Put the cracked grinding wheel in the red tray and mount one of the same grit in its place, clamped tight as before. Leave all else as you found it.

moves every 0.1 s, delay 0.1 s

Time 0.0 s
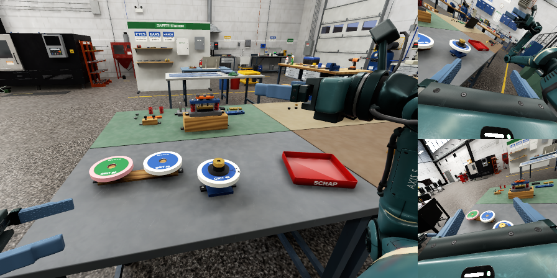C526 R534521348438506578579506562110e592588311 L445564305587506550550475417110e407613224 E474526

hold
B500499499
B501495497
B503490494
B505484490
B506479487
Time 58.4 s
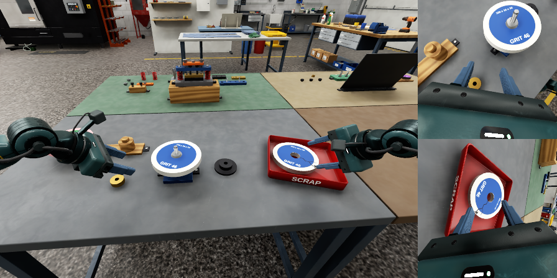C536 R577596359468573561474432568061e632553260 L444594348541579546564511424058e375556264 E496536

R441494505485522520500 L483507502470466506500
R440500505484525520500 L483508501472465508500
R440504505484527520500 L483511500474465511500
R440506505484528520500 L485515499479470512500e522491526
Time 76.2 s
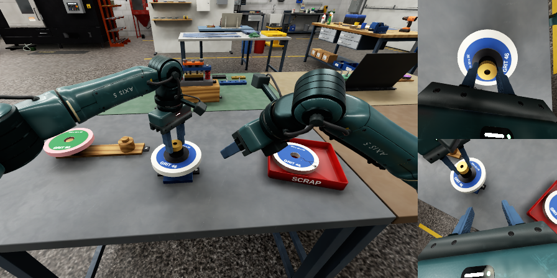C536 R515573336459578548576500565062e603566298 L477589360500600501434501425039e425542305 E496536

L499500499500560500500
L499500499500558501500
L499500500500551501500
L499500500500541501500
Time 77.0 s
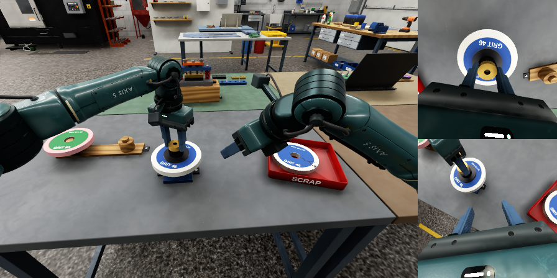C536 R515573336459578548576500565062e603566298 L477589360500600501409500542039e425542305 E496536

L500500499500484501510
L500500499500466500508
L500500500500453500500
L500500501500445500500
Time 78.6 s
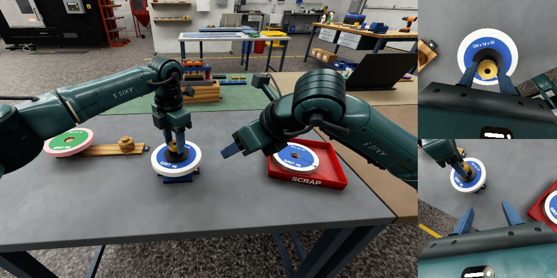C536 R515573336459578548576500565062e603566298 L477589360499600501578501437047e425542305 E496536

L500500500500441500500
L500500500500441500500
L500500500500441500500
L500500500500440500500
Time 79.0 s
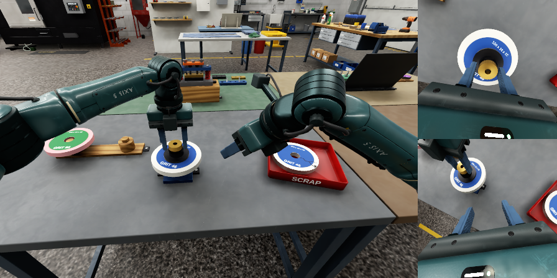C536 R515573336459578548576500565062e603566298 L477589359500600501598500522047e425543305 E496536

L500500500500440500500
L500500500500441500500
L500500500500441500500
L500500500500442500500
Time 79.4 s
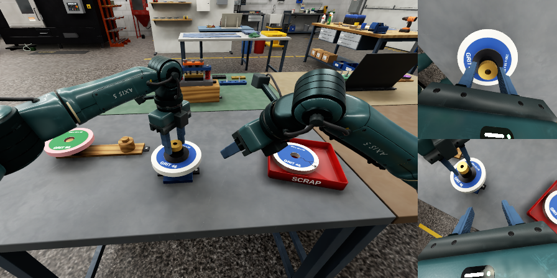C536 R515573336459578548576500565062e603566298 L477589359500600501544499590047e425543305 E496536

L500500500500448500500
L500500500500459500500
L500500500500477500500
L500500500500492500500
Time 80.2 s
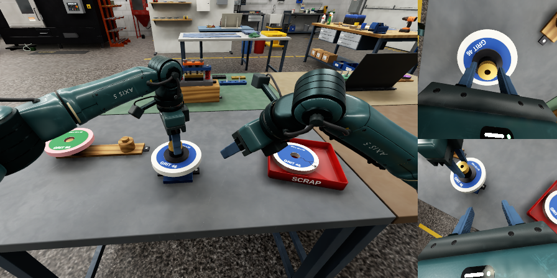C536 R515573336459578548576500565062e603566298 L477589360500600501463499593047e425543305 E496536

L500500500500547500460
L500500499500555501490
L500500499500559501490
L500500499499560500490
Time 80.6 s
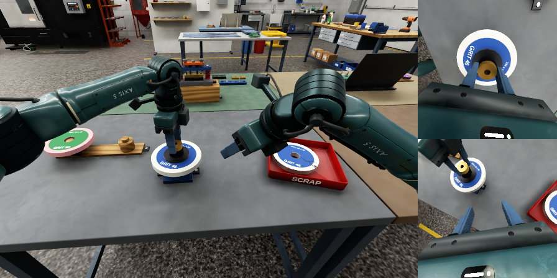C536 R515573336459578548576500565062e603566298 L477589360500600501528499596039e425543305 E496536

L500500498499560500500
L500500498500560501500
L500500498500560501500
L500500498499560501500
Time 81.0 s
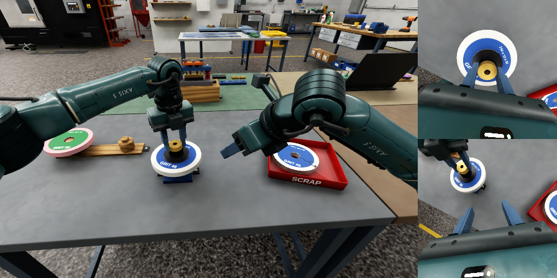C536 R515573336459578548576500565062e603566298 L477589360500600502592499539039e425543305 E496536

L500500498499560501500
L499500498499560501500
L499500498499560501500
L499500498500560501500
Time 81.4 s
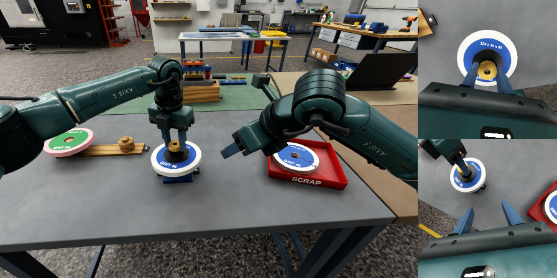C536 R515573336459578548576500565062e603566298 L477589360500600501588501452038e425542305 E496536

L499500498500560501500
L499500498500560501500
L499500499500560501500
L499500499500560501500
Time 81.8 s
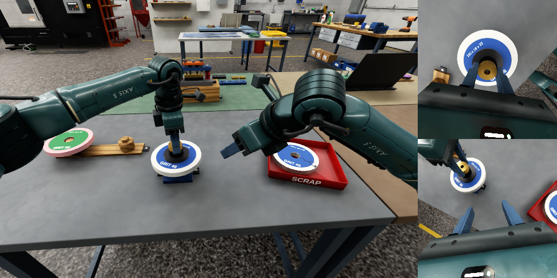C536 R515573336459578548576500565062e603566298 L477589360500600501517501402038e425542305 E496536

L499500499500560501500
L499500499500560501500
L499500499500560501500
L499500499500559501500
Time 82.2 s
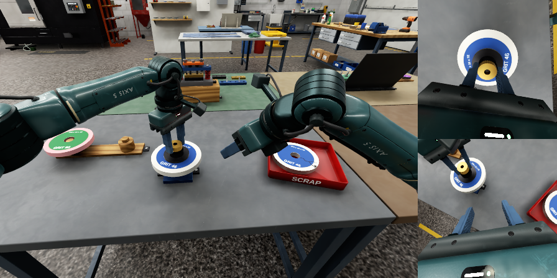C536 R515573336459578548576500565062e603566298 L477589360500600501433501425038e425542305 E496536

L499500499500560501500
L499500499500558501500
L499500499500551501500
L499500499500540501500
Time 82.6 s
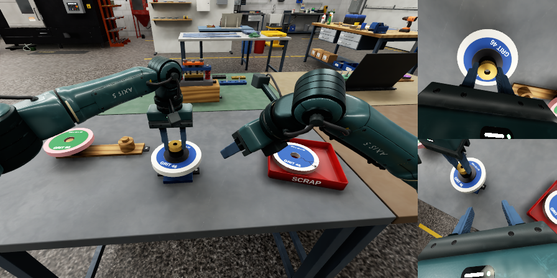C536 R515573336459578548576500565062e603566298 L477589360500600501400500504038e425542305 E496536

L499500499500523501500
L499500499500509501500
hold
hold
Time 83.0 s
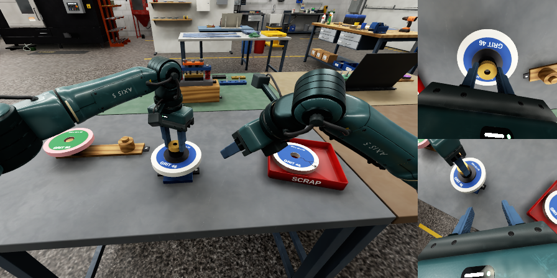C536 R515573336459578548576500565062e603566298 L477589360500600501409500542038e425542305 E496536

L500500499500483501510
L500500499500465501509
L500500500500452501500
L499500500500445500500
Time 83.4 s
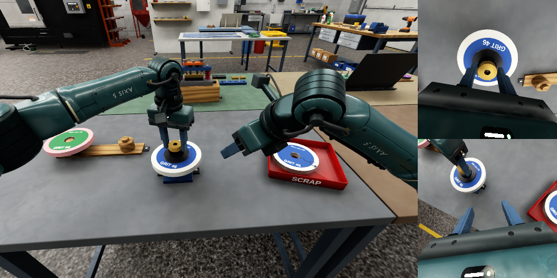C536 R515573336459578548576500565062e603566298 L477589359500600501402500518047e425542305 E496536

L499500500500441500500
L500500500500441500500
L500500500500441500500
L500500500500440500500
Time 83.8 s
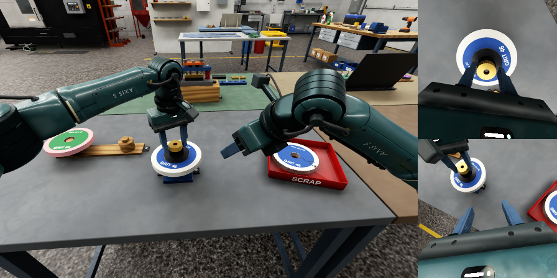C536 R515573336459578548576500565062e603566298 L477589359500600501422500438047e425542305 E496536

L500500500500440500500
L500500500501440500500
L500500500501440500500
L500500500500441500500
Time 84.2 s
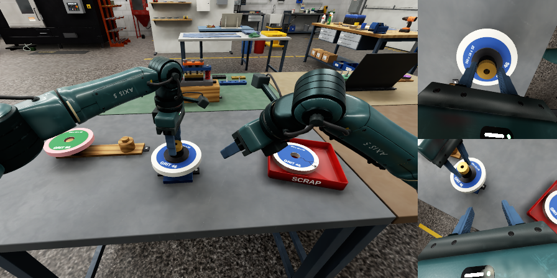C536 R515573336459578548576500565062e603566298 L477589359499600501500501400047e425542305 E496536

L500500500500441499500
L500500500500440500500
L500500500500440500500
L500500500500440500500
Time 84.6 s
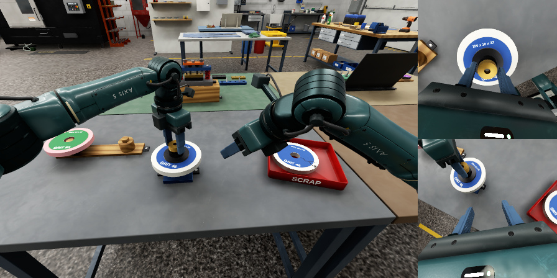C536 R515573336459578548576500565062e603566298 L477589359500600501578501437047e425542305 E496536

L500500500501440500500
L500500500500440500500
L500500500500440500500
L500500500500440500500
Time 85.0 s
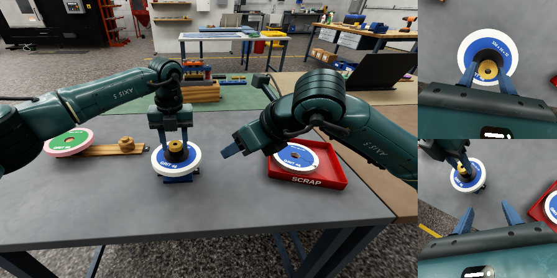C536 R515573336459578548576500565062e603566298 L477589359499600501598500522047e425543305 E496536

L500500500500440500500
L500500500500441500500
L501500500501441500500
L501500500501442500500
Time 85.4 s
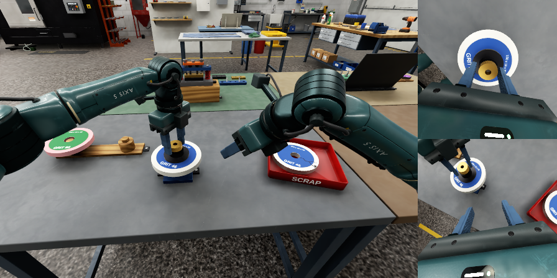C536 R515573336459578548576500565062e603566298 L477589359499600501534500594047e425543305 E496536

L500500500500449500500
L499500500500459499500
L500500500500477499500
L500500500500492500500
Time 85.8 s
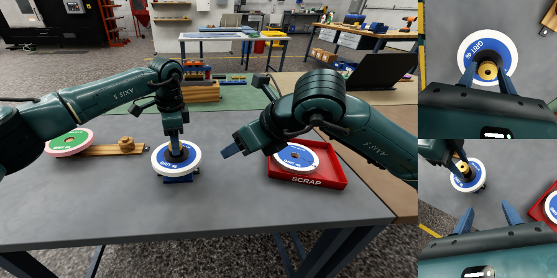C536 R515573336459578548576500565062e603566298 L477589359500600501470499596047e425543305 E496536

hold
hold
L500500500500516500460
L500500500500534500460
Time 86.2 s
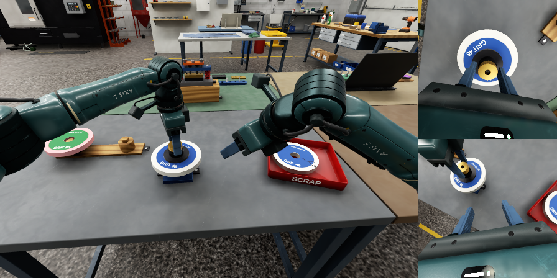C536 R515573336459578548576500565062e603566298 L477589359500600501464499593047e425543305 E496536

L500500500500547500460
L501500499500556500490
L501500499499559500490
L501500498500560501490
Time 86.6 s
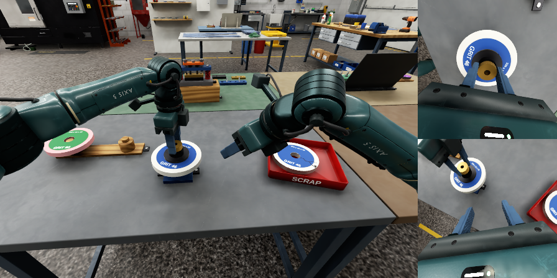C536 R515573336459578548576500565062e603566298 L477589360500600501527499596038e425543305 E496536

L501500498500561501500
L501500498499561501500
L500500498499561500500
L500500497499560501500
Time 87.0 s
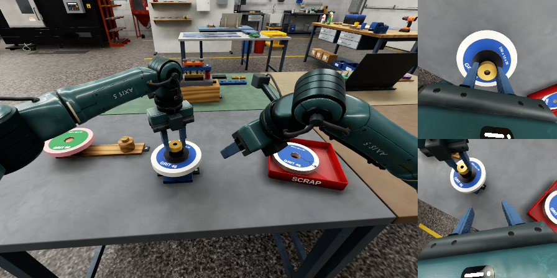C536 R515573336459578548576500565062e603566298 L477589360500600501592500539038e425543305 E496536

L500500497499560501500
L499500497499560501500
L499500497500561501500
L499500497500560501500
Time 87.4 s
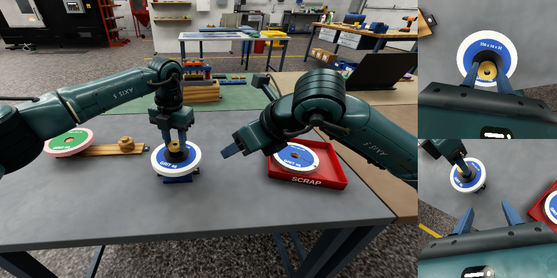C536 R515573336459578548576500565062e603566298 L477589360501600501582500443038e425543305 E496536

L498500498500560501500
L498500498500560502500
L498500498500560502500
L498500499500560502500
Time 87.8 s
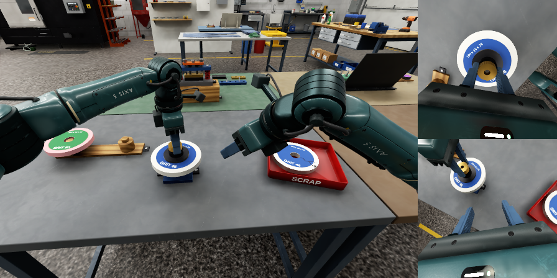C536 R515573336459578548576500565062e603566298 L477589360501600501518501402038e425543305 E496536

L498500499501560501500
L498500499501560501500
L498500500501560501500
L498500500501560501500
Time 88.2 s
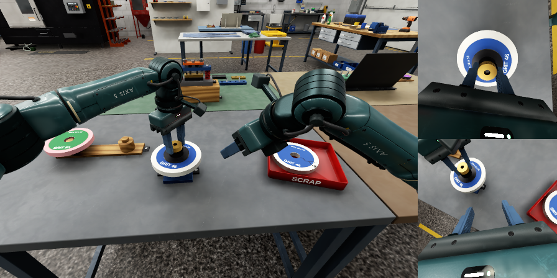C536 R515573336459578548576500565062e603566298 L477589359500600500434500425038e425542305 E496536

L498500500501559500500
L499500500500558500500
L499500500500551500500
L499500500500541500500
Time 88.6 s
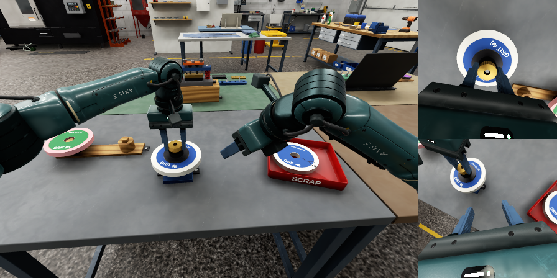C536 R515573336459578548576500565062e603566298 L477589359500600501400500504038e425542305 E496536

L500500500500524500500
hold
L500500500
hold
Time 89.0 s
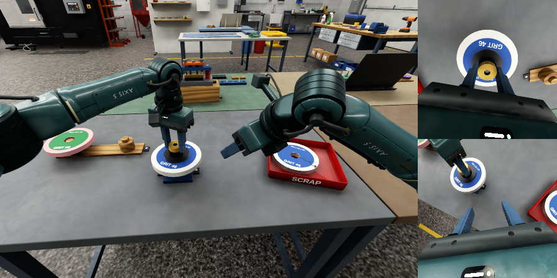C536 R515573336459578548576500565062e603566298 L477590359500600501409499542038e425542305 E496536

L500500500500497500510
L500500500500484500509
L500500500500468500500
L500500500500454500500
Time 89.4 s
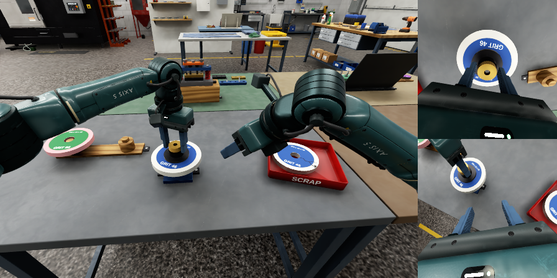C536 R515573336459578548576500565062e603566298 L477590359500600501405500533047e425542305 E496536

L500500500500445500500
L500500500500441500500
L500500500500440500500
L500500500500441500500
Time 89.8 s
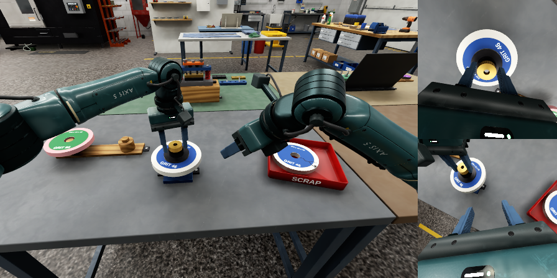C536 R515573336459578548576500565062e603566298 L477589359500600501410500456047e425542305 E496536

L500500500500440500500
L500500500501440500500
L500500500501441500500
L500500500500441500500
